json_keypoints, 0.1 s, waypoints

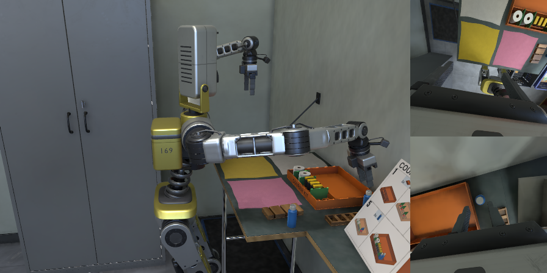R 655 -193 123, 31 1 -95, 2 -100 0, 40. L 310 258 388, 0 0 -100, 0 -100 0, 110. Base. Camera -30 -1273 674, 8 95 -31, 100 -9 -1
{"right": {"points": [617.2, -194.3, 237.2, 654.4, -163.7, 123.3, 655.5, -223.2, 123.2]}, "left": {"points": [310.2, 257.6, 507.7, 310.2, 192.6, 387.7, 310.2, 322.6, 387.7]}, "base": [0.0, 0.0, 0.000]}

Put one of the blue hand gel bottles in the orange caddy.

{"right": {"points": [632.0, -199.3, 216.6, 668.6, -167.8, 102.8, 670.9, -227.3, 102.7]}, "left": {"points": [310.5, 258.3, 507.6, 310.5, 193.3, 387.6, 310.5, 323.3, 387.6]}}
